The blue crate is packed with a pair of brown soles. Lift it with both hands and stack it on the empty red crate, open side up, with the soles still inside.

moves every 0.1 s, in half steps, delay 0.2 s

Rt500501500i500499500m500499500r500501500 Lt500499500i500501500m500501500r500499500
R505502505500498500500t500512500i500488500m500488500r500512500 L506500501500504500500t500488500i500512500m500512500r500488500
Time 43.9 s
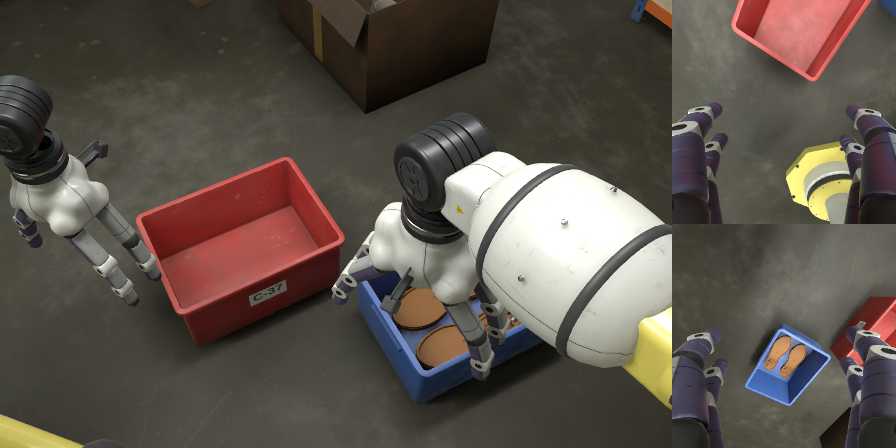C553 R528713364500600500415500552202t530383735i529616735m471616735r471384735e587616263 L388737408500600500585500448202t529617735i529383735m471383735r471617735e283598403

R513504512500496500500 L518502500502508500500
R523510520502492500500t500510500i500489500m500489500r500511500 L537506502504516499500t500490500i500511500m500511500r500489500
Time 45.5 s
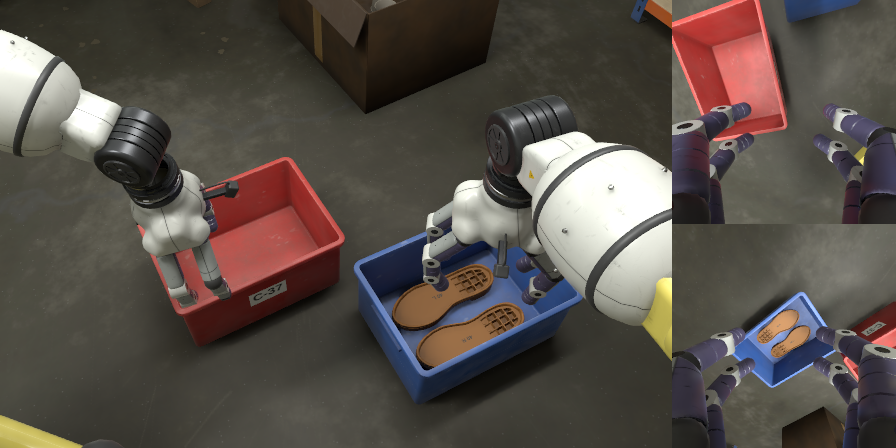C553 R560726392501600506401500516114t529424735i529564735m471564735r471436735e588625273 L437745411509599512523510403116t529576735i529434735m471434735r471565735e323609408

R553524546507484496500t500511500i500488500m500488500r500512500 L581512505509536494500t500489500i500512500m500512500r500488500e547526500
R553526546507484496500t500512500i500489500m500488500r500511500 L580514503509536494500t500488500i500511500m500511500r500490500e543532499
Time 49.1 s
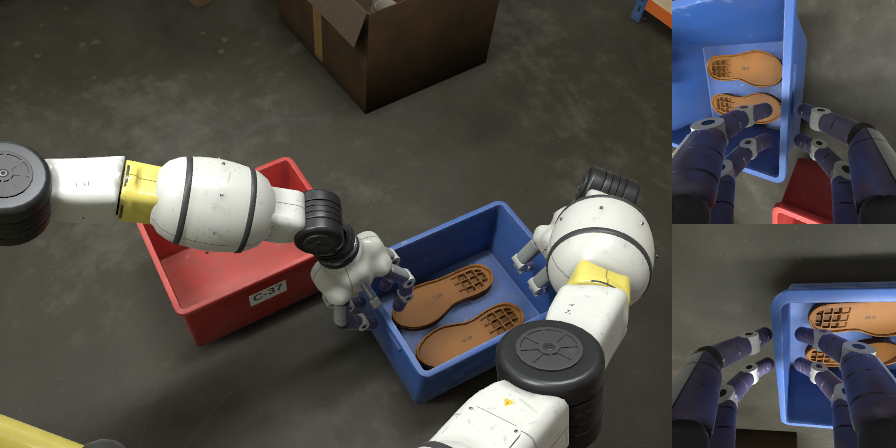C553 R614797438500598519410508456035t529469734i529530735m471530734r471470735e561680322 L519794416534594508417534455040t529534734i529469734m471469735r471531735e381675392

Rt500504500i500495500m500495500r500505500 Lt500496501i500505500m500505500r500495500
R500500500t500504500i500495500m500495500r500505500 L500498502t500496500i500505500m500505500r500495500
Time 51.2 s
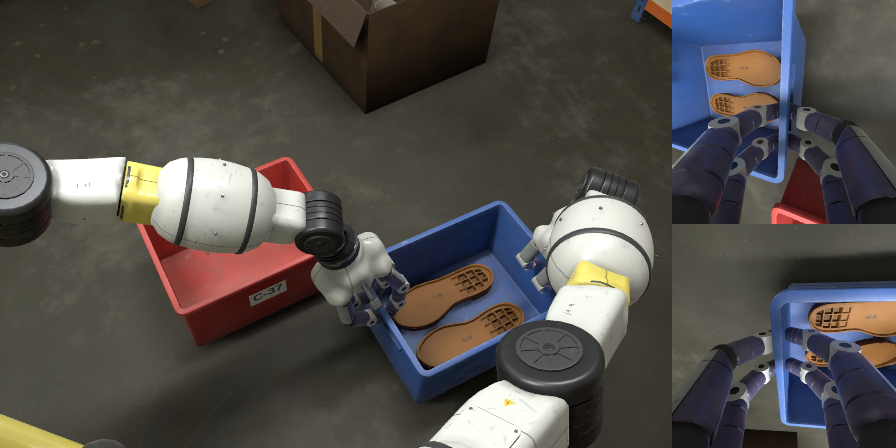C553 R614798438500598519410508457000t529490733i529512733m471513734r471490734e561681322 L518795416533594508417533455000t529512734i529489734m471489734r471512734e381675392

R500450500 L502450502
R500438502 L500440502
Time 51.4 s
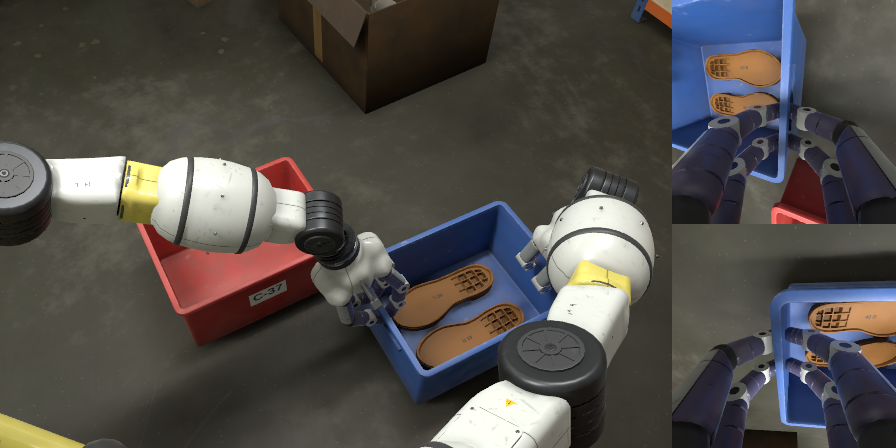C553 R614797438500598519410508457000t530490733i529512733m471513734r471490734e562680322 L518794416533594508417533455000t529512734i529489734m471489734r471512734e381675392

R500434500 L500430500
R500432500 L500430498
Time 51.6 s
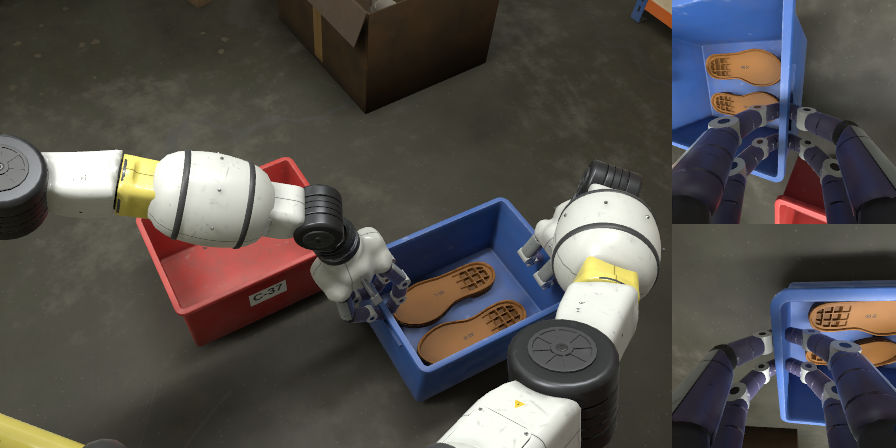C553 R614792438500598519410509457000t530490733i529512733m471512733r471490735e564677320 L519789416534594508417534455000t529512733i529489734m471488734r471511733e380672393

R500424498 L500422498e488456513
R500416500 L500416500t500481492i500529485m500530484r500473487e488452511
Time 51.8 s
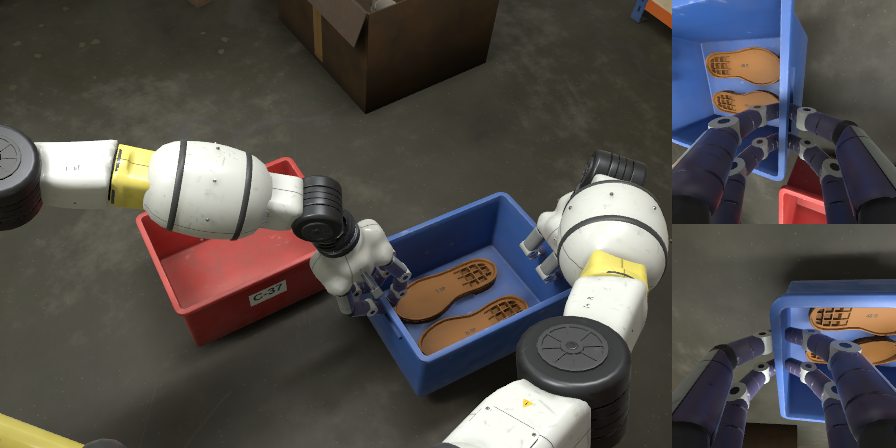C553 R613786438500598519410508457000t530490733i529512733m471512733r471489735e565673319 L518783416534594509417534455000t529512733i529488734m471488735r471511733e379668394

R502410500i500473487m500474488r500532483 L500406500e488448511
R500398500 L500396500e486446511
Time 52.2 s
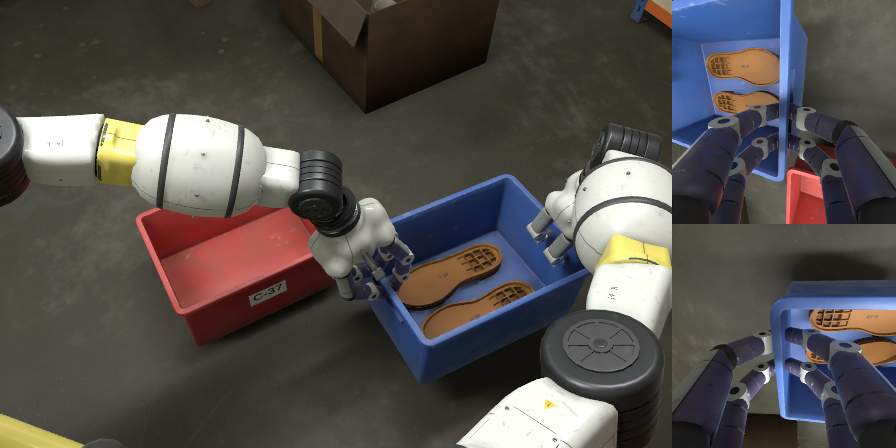C553 R614769438500598519410508457000t530490733i529512733m471512733r471489735e569664316 L519766416534594509417534455000t529512734i529488734m471488735r471511733e377659396

R500382500e506440489 L500382500e488438502
R498380502e504442489 L497380503e486440501
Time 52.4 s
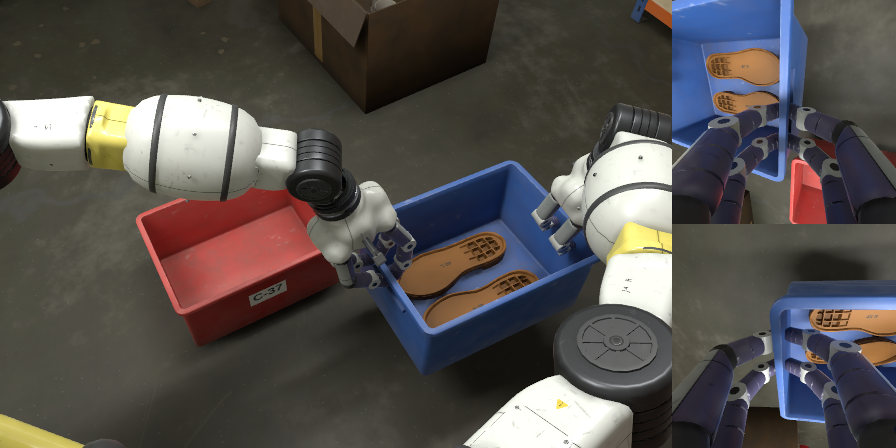C553 R614758438500598519410509457000t530490733i529512733m471512733r471489735e571657314 L518755416534594509417534455000t529512734i529488734m471488735r471511733e376653397

R483390506e500446492 L481390506e473444510
R462408512e499450494 L462404512t500482491i500530484m500531483e453446520
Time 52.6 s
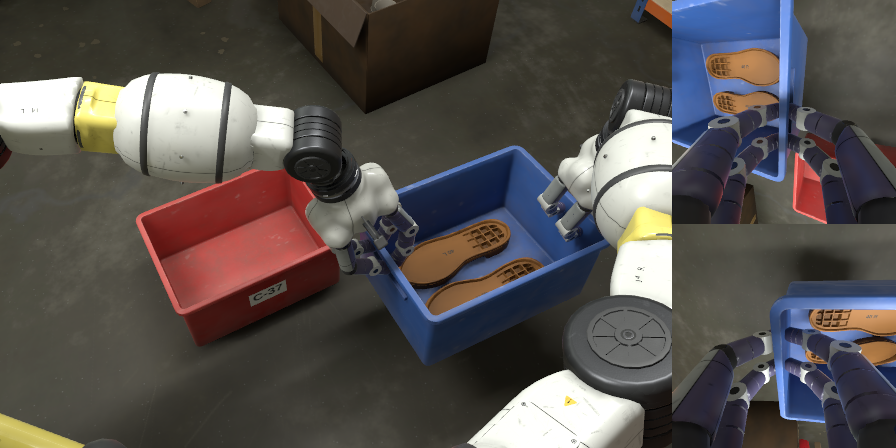C553 R614746438500598519410508457000t530490733i529512733m471512733r471489735e571651313 L518743416534594509417534455000t529512734i529488734m471488735r471511733e375646397

R431442521e497462497 L431438521e426458538
R406472528r500533482e496472499 L404470531e402470549
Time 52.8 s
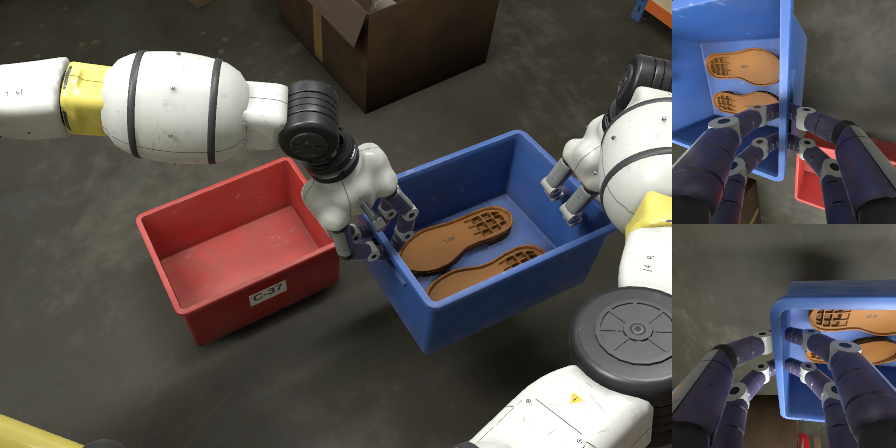C553 R611736439500598519410508457000t530490733i529512733m471512733r471489735e571646312 L516733417533594509417534455000t529512734i529488734m471488735r471510733e373640397

R391496533e493480506 L391494533e386482553
R388500532e488482511 L387500534e388488550
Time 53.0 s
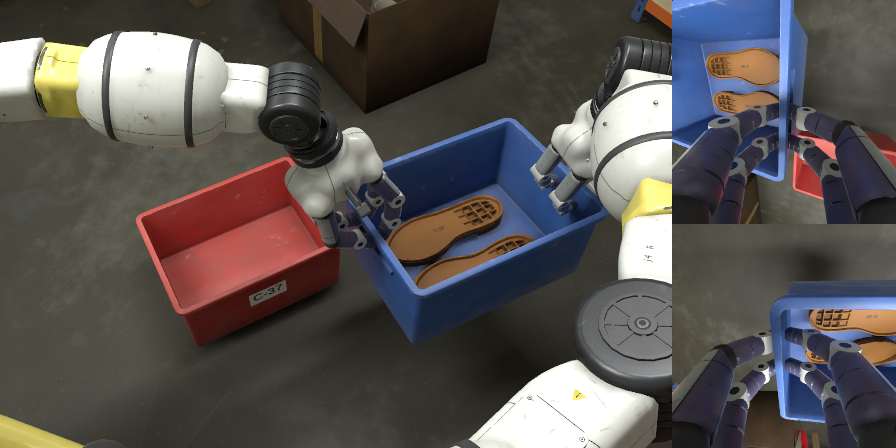C553 R604731441500598519410508457000t530490733i529512733m471512733r471489735e571641312 L509728419534594510417534455000t529512734i529488734m471488735r471511733e366635400

R390498530e485484515 L389498534e392490541
R392496531e481486518 L391496533e397492534
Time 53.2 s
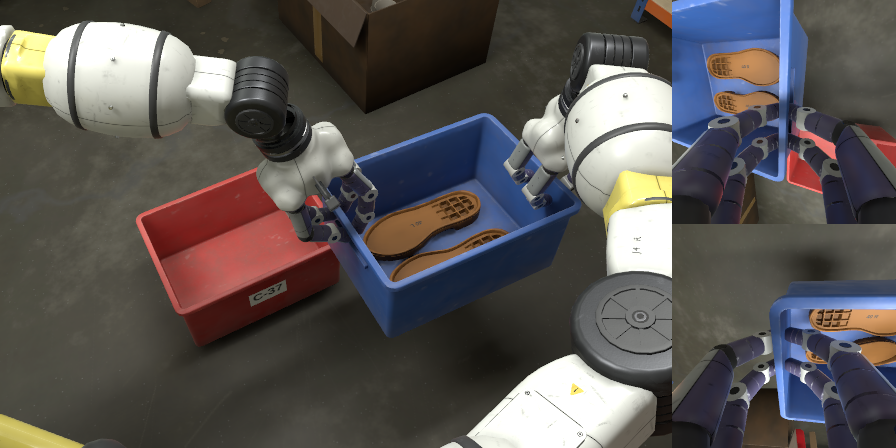C553 R592732445501598519410509457000t530490733i529512733m471512733r471489735e570639313 L497729422534593510418535455000t529512734i529488734m471488735r471511733e355632406

R388498532e477488525 L389498534e394494531
R392502531e475490528 L390502531e397496524
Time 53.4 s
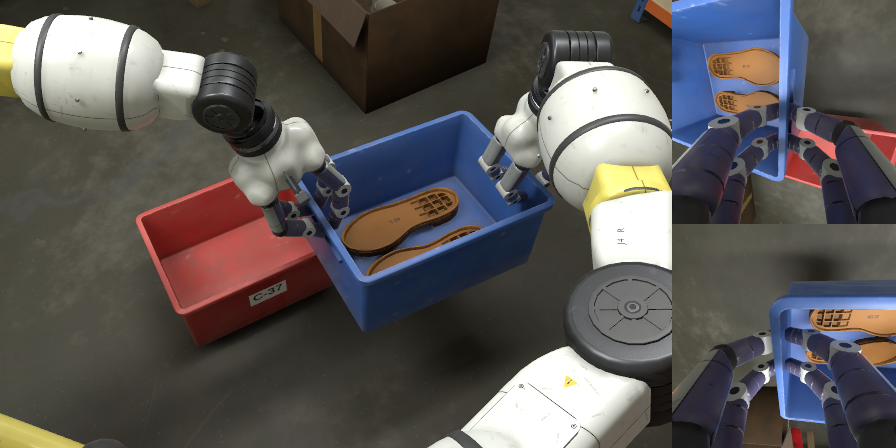C553 R581732447501598519410509457000t530490733i529512733m471512733r471489735e568638314 L486729425535593510418535455000t529512734i529488734m471488735r471511733e344631410

R392504531e472492531 L390504531e396498520
R390500531e468492531 L389500534e395502518
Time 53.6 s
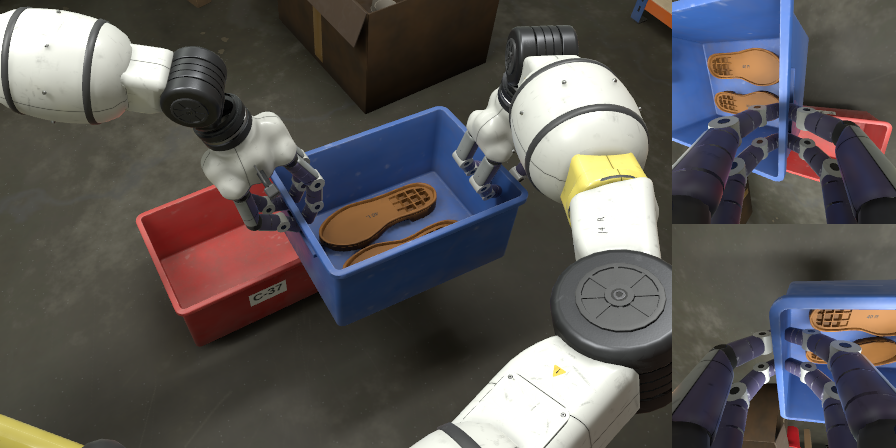C553 R570732451501598519410509457000t530490733i529512733m471511733r471489735e566636317 L475729429535593509418535455000t529512734i529488734m471488735r471511733e333630413

R390498531e466490534 L389500534e394506512
R390502530t500517492m500475488r500534481e462492535 L389502534e396506510
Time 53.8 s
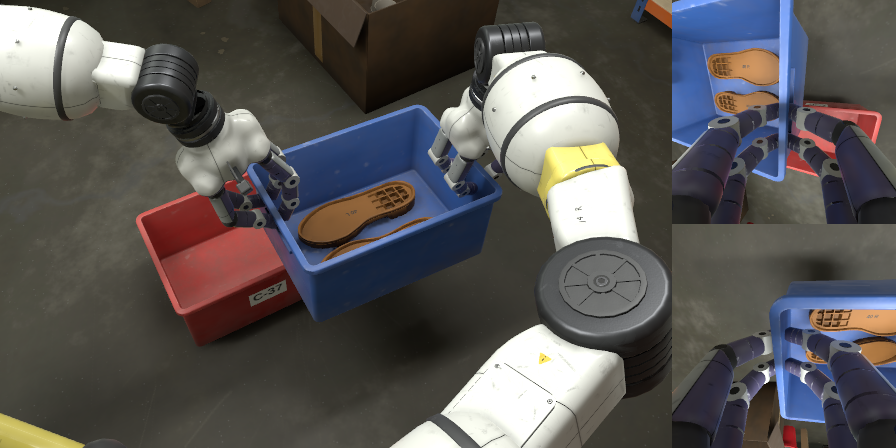C553 R559733454500598519410509457000t530490733i529512733m471512733r471489735e563636320 L464730432534593509418535455000t529512734i529488734m471488735r471511733e322629415

R390506530e459496537 L389506534e397504505
R392502531e457496538 L393502533e398506499
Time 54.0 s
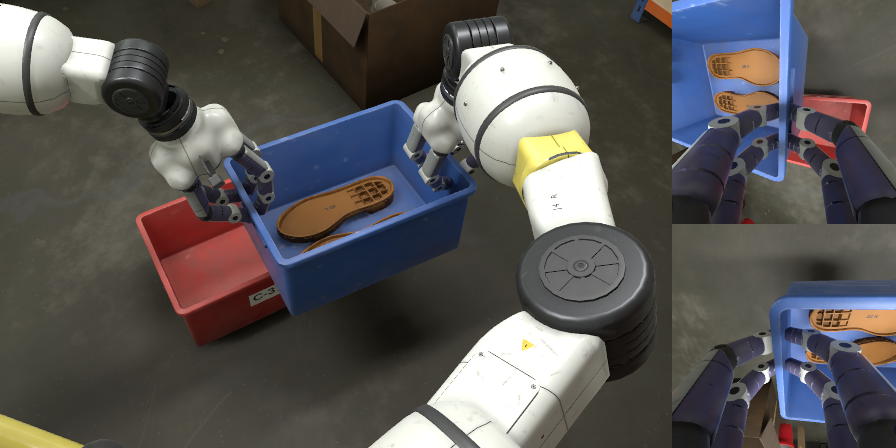C553 R548734457500598519410508457000t530490733i529512733m471512733r471489735e559635324 L453731435534593509418535455000t529512734i529488734m471488735r471511733e311629416

R394500531e455496538 L394502531e403510496
R401504527e456498536 L400504529e409510493
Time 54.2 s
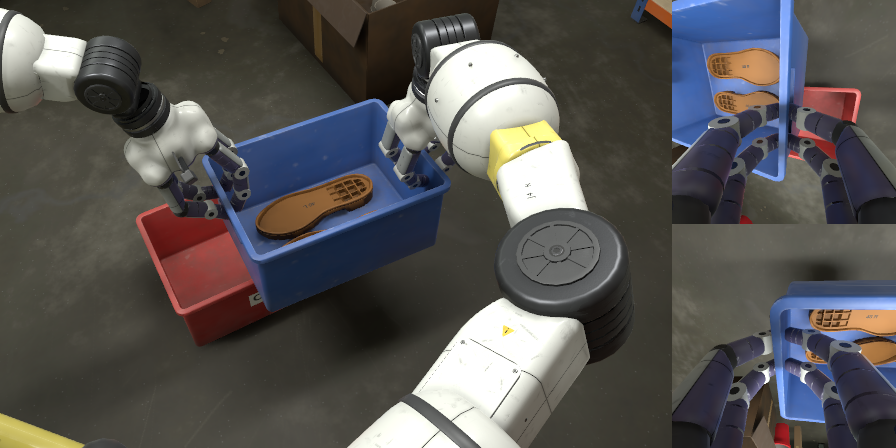C553 R537735460500598518410508457000t530490733i529512733m471511733r471489735e555635328 L442732438534594509417535455000t529512734i529488734m471488735r471511733e301630417

R415506522e462500531 L414506526e421510492
R431502521e467500525 L429502521e435510491
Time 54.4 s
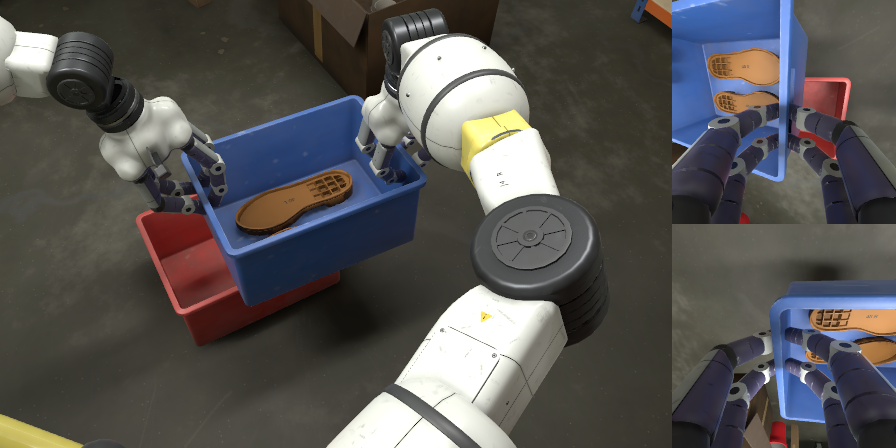C553 R526735463500598518410508457000t530490733i529512733m471512733r471489735e549634332 L431733441534594509417534455000t529512734i529488734m471488735r471511733e290631416

R450498515e475498518 L448500515t500482492m500532483r500474488e456508495
R463498510e484498510 L463500510e469504496
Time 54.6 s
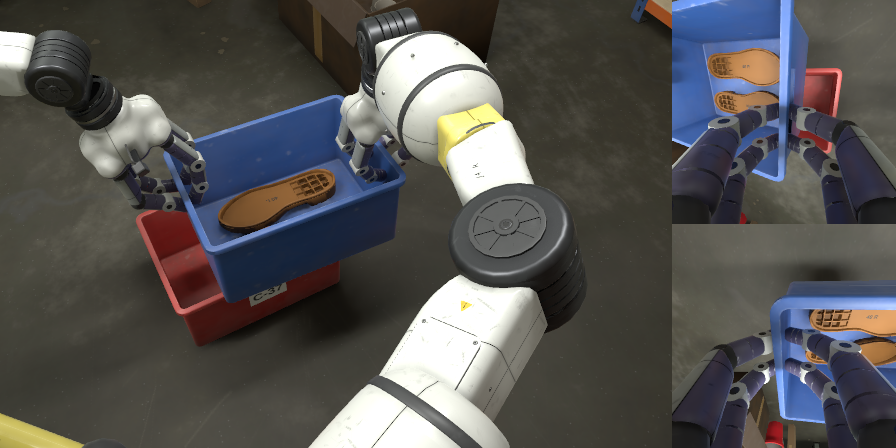C553 R518737466500598518410508457000t530490733i529512733m471511733r471489735e545635336 L422734444534594509417534455000t529512734i529488734m471488735r471511733e281632415

R482498504e497498503 L482500504e485502497
Re503498497 L494496501e496500499
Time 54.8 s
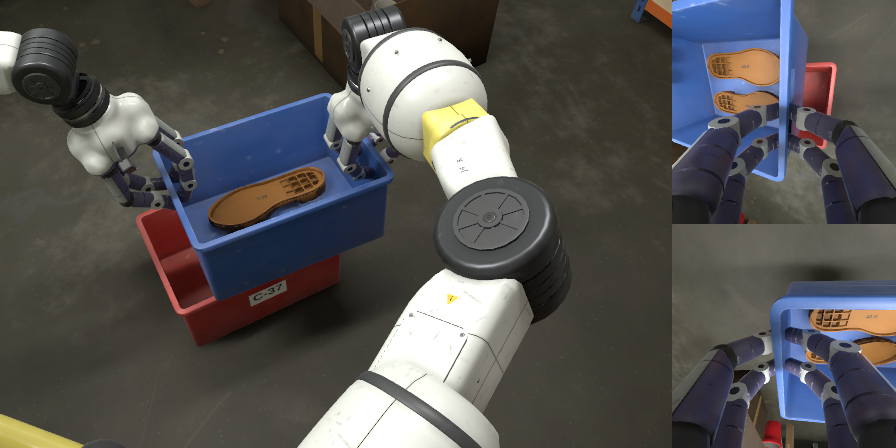C553 R513737467500598518410508457000t530490733i529512733m471511733r471489735e541635339 L417734445534594508417534455000t529512734i529488734m471488735r471511733e276633415

Rm500475489r500535480 Le500500500
hold
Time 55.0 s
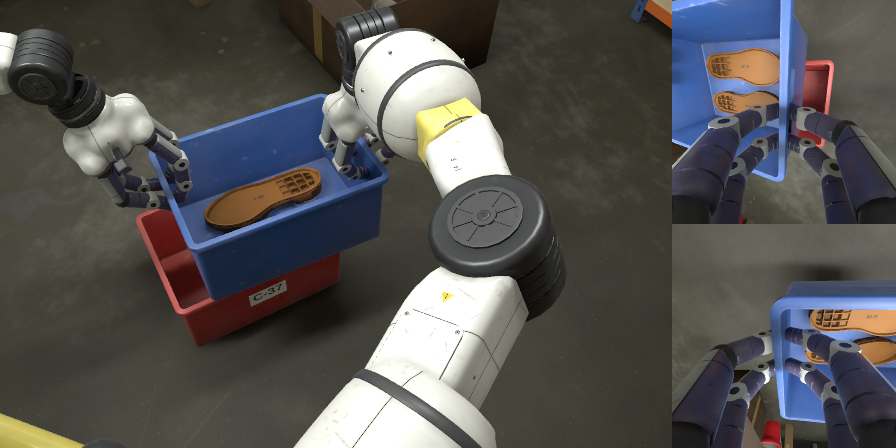C553 R511738467500598518410508457000t530490733i529512733m471512733r471489735e540635339 L416735446534594508417534455000t529512734i529488734m471488735r471511733e274633414

R500494500504498499500
R500496500
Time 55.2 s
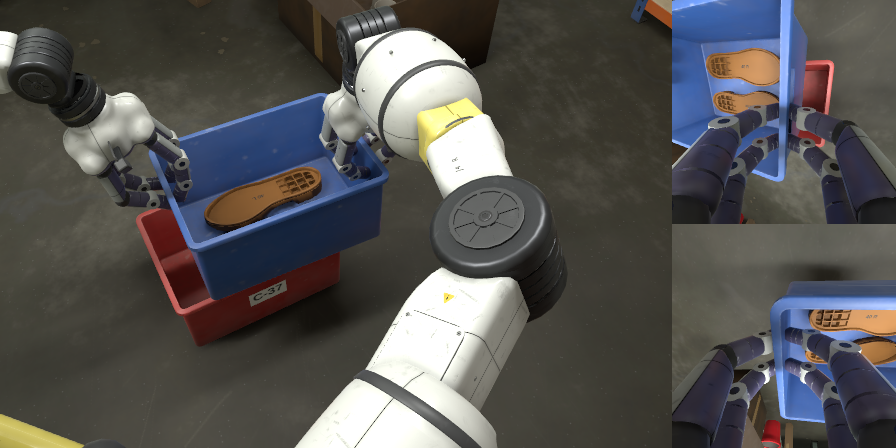C553 R511737467500598518410508457000t530490733i529512733m471511733r471489735e540635339 L416734446534594508417534455000t529512734i529488734m471488735r471511733e275633414

R494492501 L492492502500500498500
R480492504504498499500 L478492503
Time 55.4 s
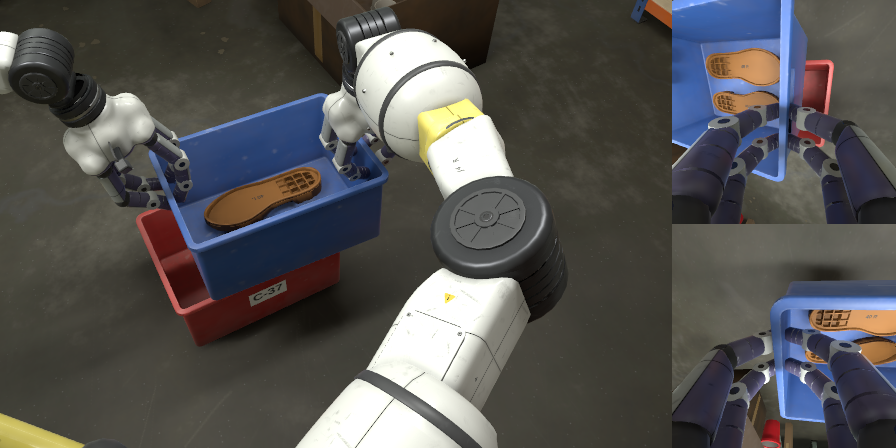C553 R511738467500598519410508457000t530490733i529512733m471511733r471489735e541635339 L416735446533594508417533455000t529512734i529488734m471488735r471511733e275633414

R460496506506498501500 L460496506502500500500e461498490
R443500510508498500500 L442498508504500499500e448494485
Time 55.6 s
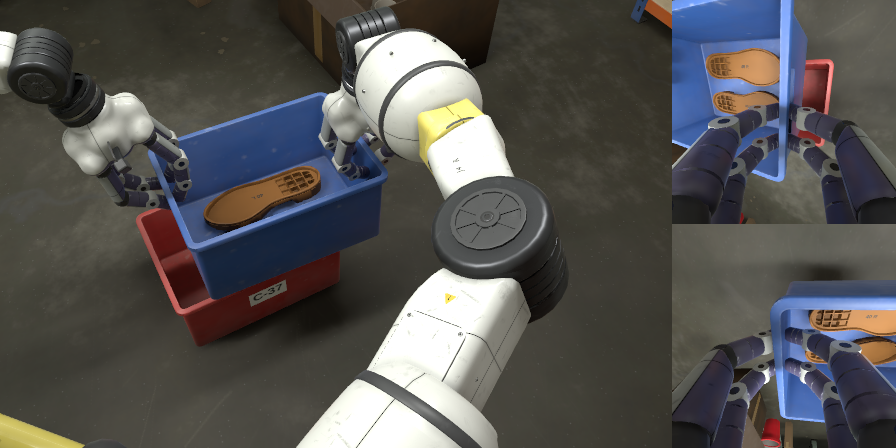C553 R510737468500598519410508457000t530490733i529512733m471511733r471489735e541635339 L415735446533594509417534455000t529512734i529488734m471488735r471511733e274633414

R433504514510498500500 L433502510506500499500e439500482
R426512516508498500500 L427514511504500499500i500531483m500532482e435508481
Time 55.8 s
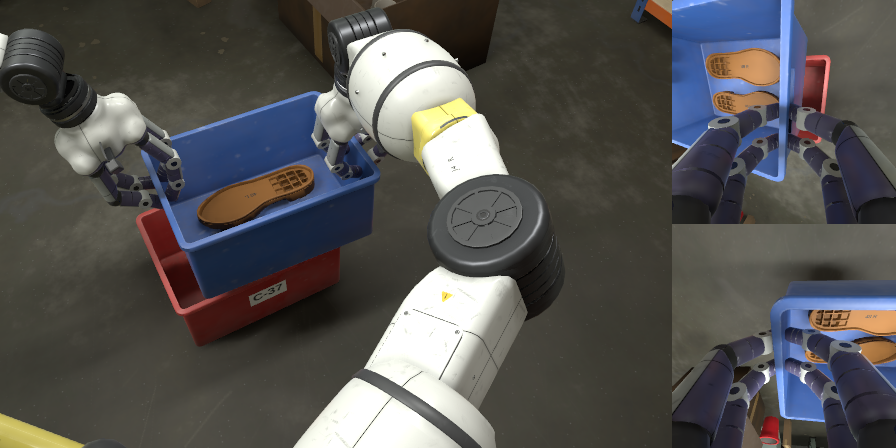C553 R506738469499598521410508457000t530490733i529512733m471511733r471489735e540635340 L411735447533594510417534456000t529512734i529488734m471488735r471511733e271633414

R439528511508498500500 L439528509502500500500
R455536508t500516492i500474488m500476489r500536479 L455536508502500500500
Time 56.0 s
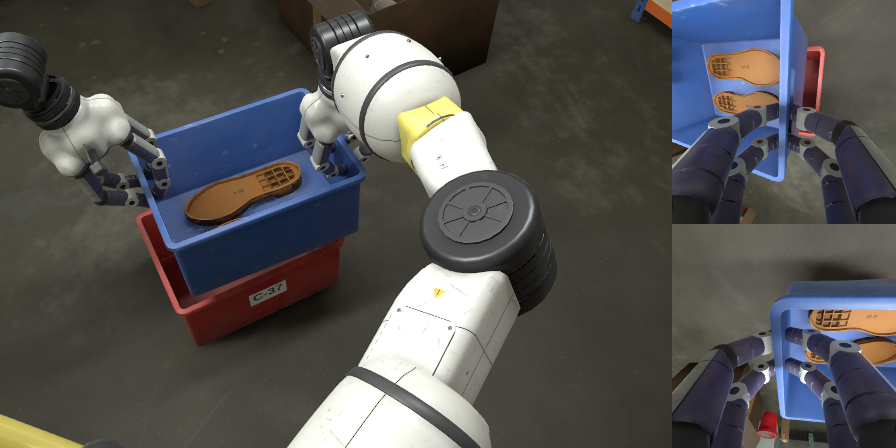C553 R498739471499597523410509457000t530490733i529512733m471511733r471489735e538635341 L403736448533593513417535457000t529512734i529488734m471488735r471511733e265632412

R474538503 L474538503
R486538503 L486538501
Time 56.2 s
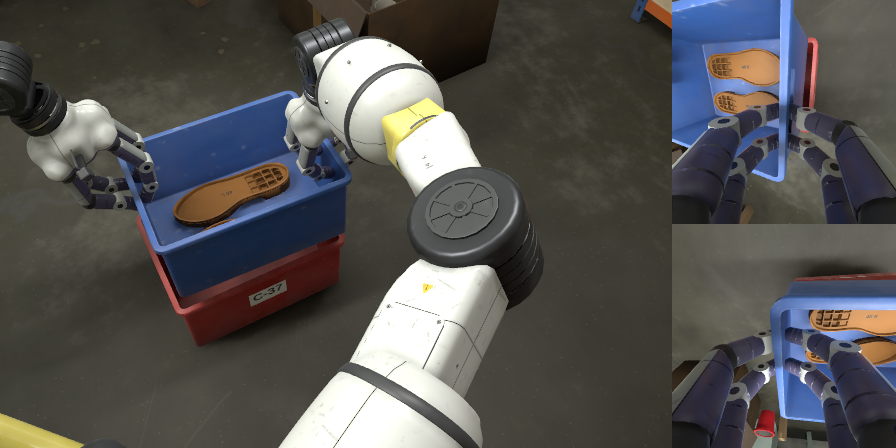C553 R492743472499597525410510457000t530490733i529512733m471511733r471489735e535636343 L398740449533593514417536457000t529512734i529488734m471488735r471511733e259634410

R496528501 L496526499e505510503
R500514500 L500514500500500500500
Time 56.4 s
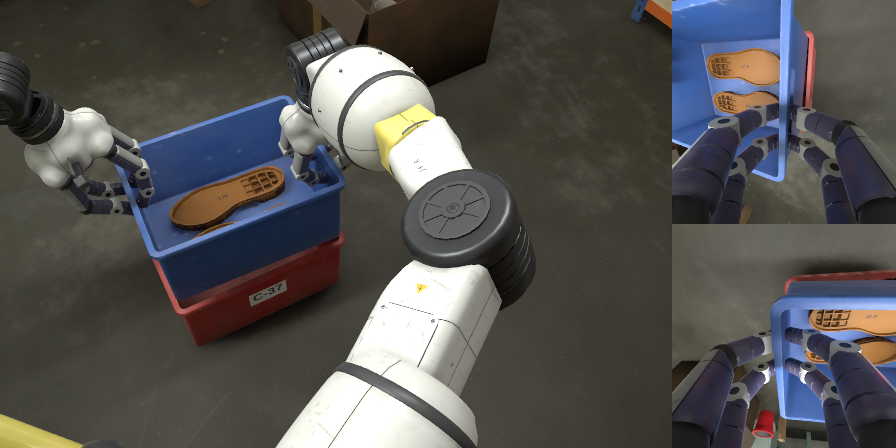C553 R490748472498597525410509457000t530490733i529512733m471511733r471489735e534638344 L395745449533593515417536457000t529512734i529488734m471488735r471511733e257636410

R502510500 L500510500
R500514498504498499500 L500512498
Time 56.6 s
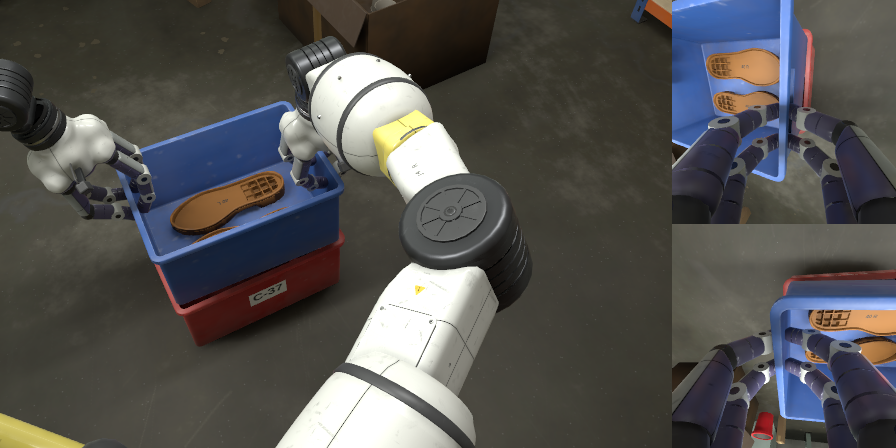C553 R490750472498597525410509457000t530490733i529512733m471512733r471489735e534641345 L395748450532593515417536457000t529512734i529488734m471488734r471511733e257638410

R500510498 L498508498
hold
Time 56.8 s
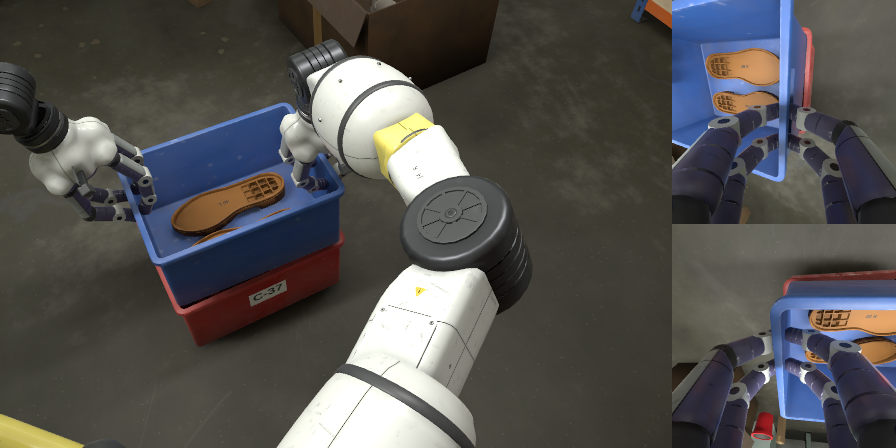C553 R490752472498597525410509457000t530490733i529512733m471511733r471489735e534641345 L395749450532593515417536457000t529512734i529488734m471488734r471510733e258638410

Lt500483492r500475489
hold
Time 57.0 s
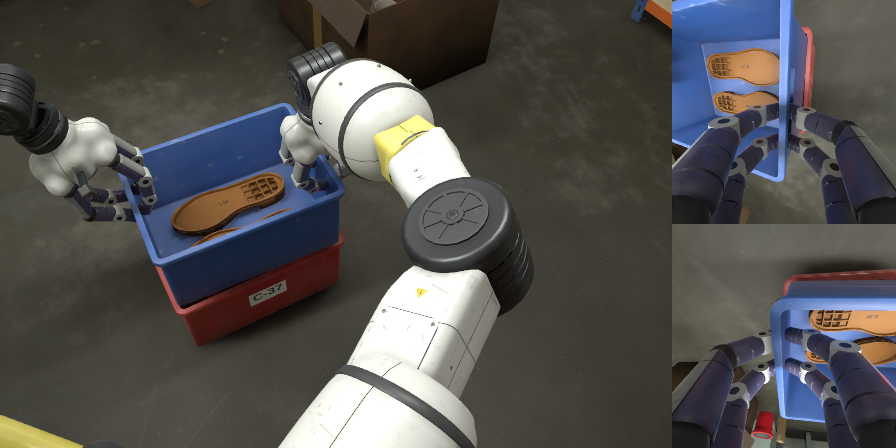C553 R490752472498597526410510457000t529490733i529512733m471511733r471489735e534642344 L395749450532593515417536457000t529512734i529488734m471488734r471510733e258638410

Rr500537478
R498508500500500500500t500508496i500486494m500488495r500520490 L500510498t500491496i500516492m500517492r500487495
R498506500t500499500i500499500m500499500r500501500 L500508500t500500501i500501500m500501500r500499500
R498504498t500498500i500502500m500502500r500498500 L500506500t500502500i500498500m500498500r500502500
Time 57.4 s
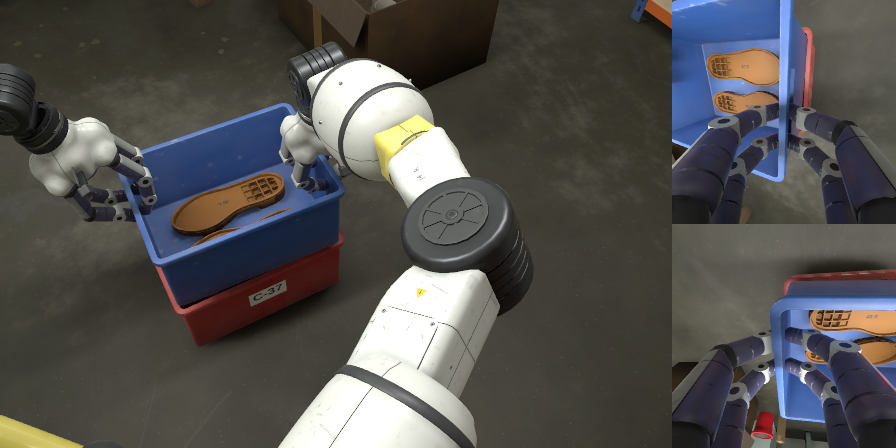C553 R490752472498597526410510457000t529490733i529512733m471511733r471489735e534642344 L395749450532593515417536457000t529512734i529488734m471488734r471510733e258638410

R500502498t500497500i500505500m500504500r500496500e500488498 L500504500t500504500i500497500m500497500r500504500
R500498500t500490500i500512500m500511500r500488499e500490498 L500502498t500511499i500489499m500490499r500511500
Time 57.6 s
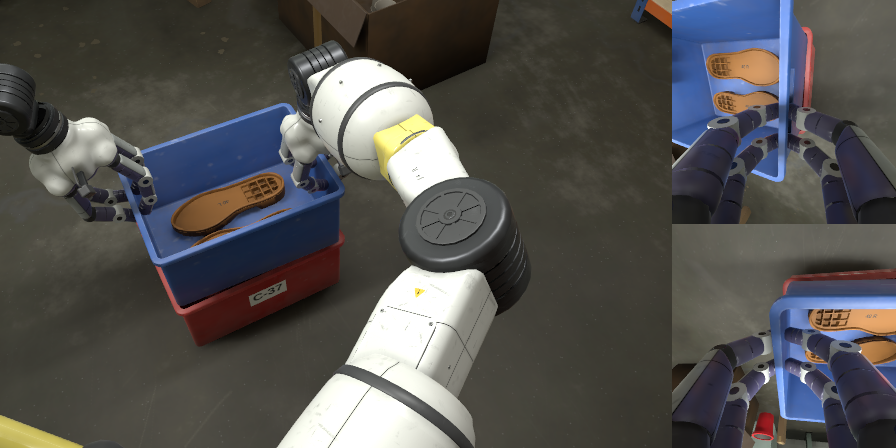C553 R490752472498597525410509457000t530489733i529512733m471512733r471488735e534642345 L395749450532593515417536457000t529512734i529487735m471487735r471511733e258638410

R500492500t500482500i500524501m500524501r500474499 L498496498t500523500i500475499m500475499r500526501
R500488498t500474500i500532501m500533501r500466499 L498490500t500526501i500467500m500468500r500535501
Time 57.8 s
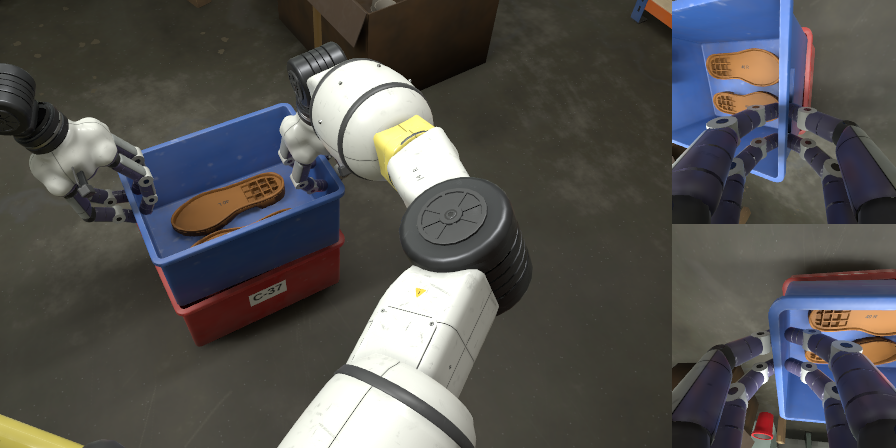C553 R490753472498597525410509457002t530487734i529514733m471513733r471486735e534642345 L395750450532593515417536457003t529514734i529485735m471485735r471513733e258639410

R500486498t500470501i500535501m500536501r500465500 L500484500t500529501i500465500m500465500r500536501
R500470500t500473501i500523501m500524501r500477500 L500470500t500523500i500477500m500477500
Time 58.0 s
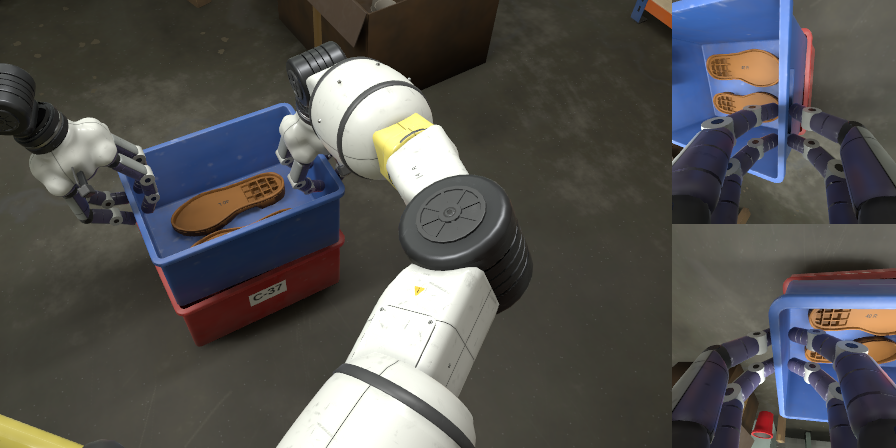C553 R490752472498597526410510457020t530478734i529524734m471522733r471476735e534641345 L395749449533593515417536457022t529524734i529476734m471476734r471522733e257639410

R502454500i500512500m500513500 L500454500i500488500m500488500
R502436500 L500438500e494466491
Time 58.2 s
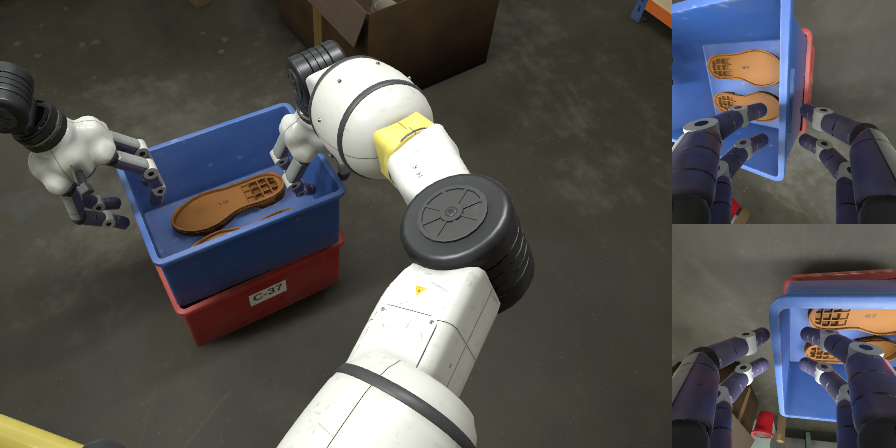C553 R490751472498597526410510457061t530459734i529546735m471545734r471454734e534640344 L395748450533593514417536457063t529543735i529454734m471454735r471546734e257638410

R500420500r500499500 L502420500
R500410502500500500500 L500410500
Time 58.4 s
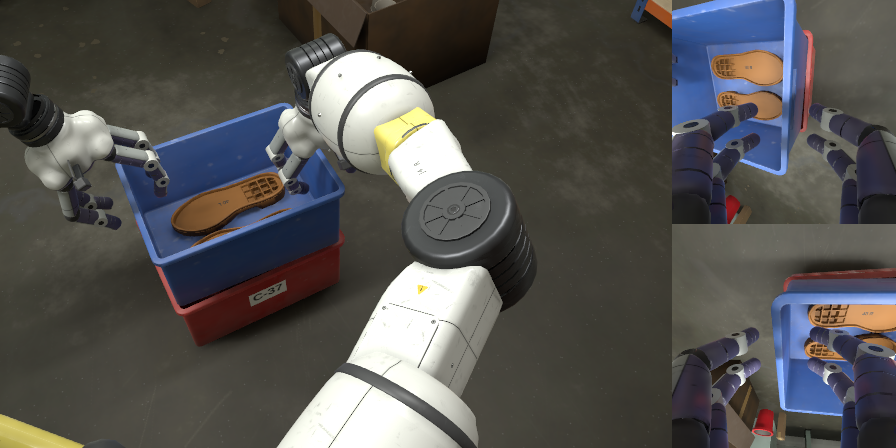C553 R490747472498597526410510457087t530444735i529556735m471556735r471443735e534638344 L395744450533593515417536457087t529556734i529443734m471443734r471557734e256637409

R500410500 L500410500
R500420500 L500420500e498464490
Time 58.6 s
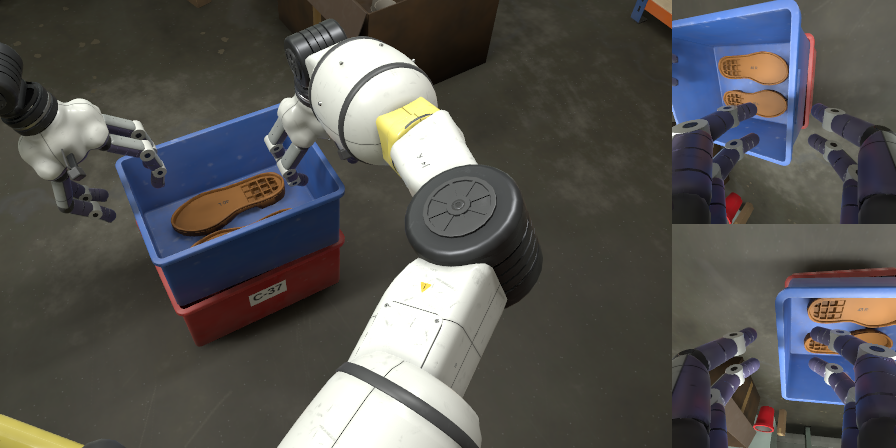C553 R490739472498596526410510457089t530443735i529557735m471558735r471442735e535634343 L395736449533593515417536457090t529558734i529442734m471443735r471557734e255633408

R500430500 L500430500e500466492
R500448502 L500448502e501476494
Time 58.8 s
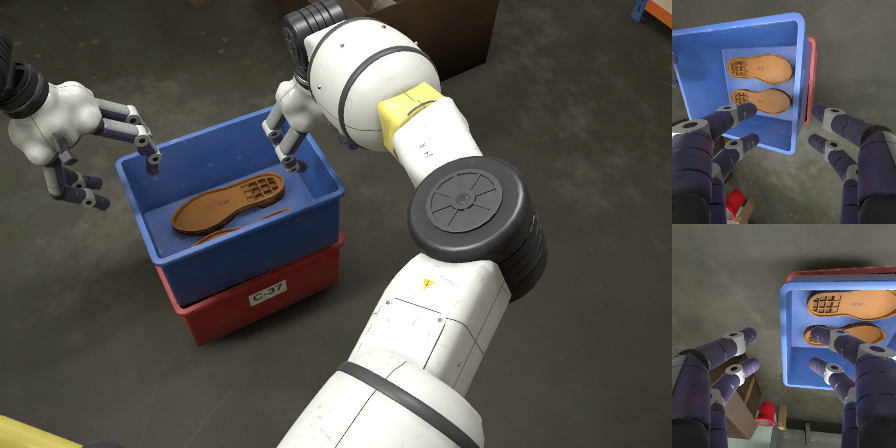C553 R490729472498596527410510457089t530442735i529557735m471558734r471442735e535630341 L395726449533593515417536457090t529558734i529442734m471442735r471558734e254630407

R498466502 L500466502
R498484500 L500482502
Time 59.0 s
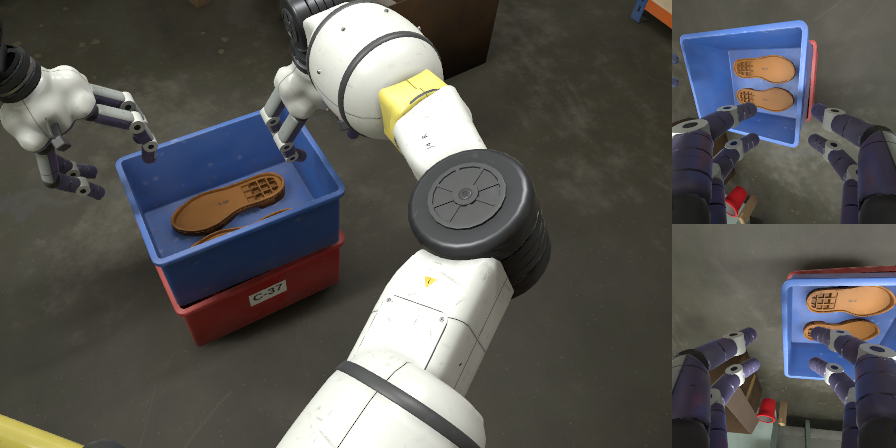C553 R490722472498596527410510457089t530442735i529557735m471558734r471442735e534627341 L395719449533593515417536457090t529558734i529442734m471442735r471558734e254626406

L500494500
R502500500
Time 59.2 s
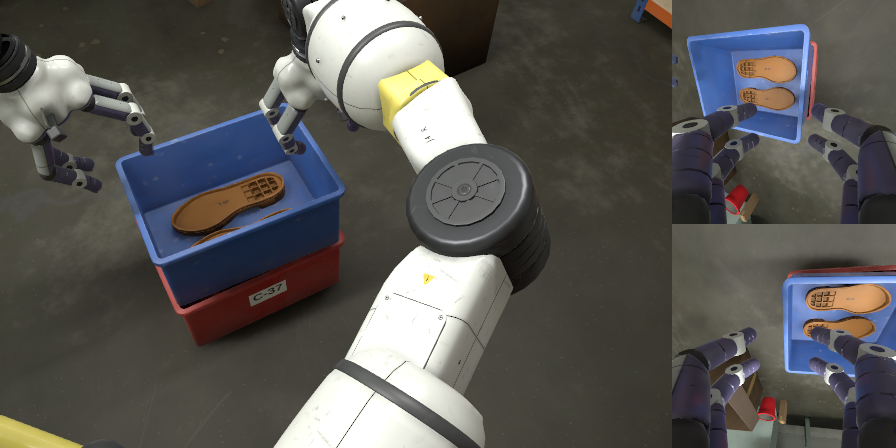C553 R490717472498596526410510457089t530442735i529557735m471558734r471442735e534625341 L395715449533593515417536457090t529558734i529442734m471442735r471558734e254624406

hold
hold
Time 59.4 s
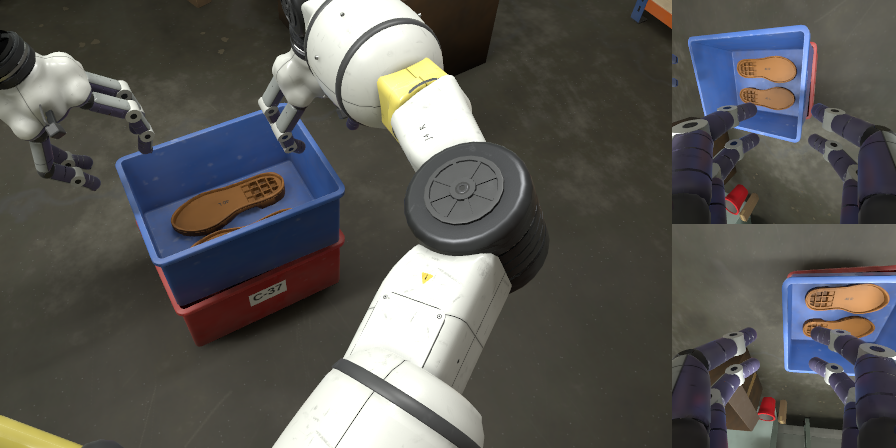C553 R490717472498597526410510457089t530442735i529557735m471558734r471442735e533625341 L395714449533593514417536457090t529558734i529442734m471442735r471558734e254624406

hold
hold
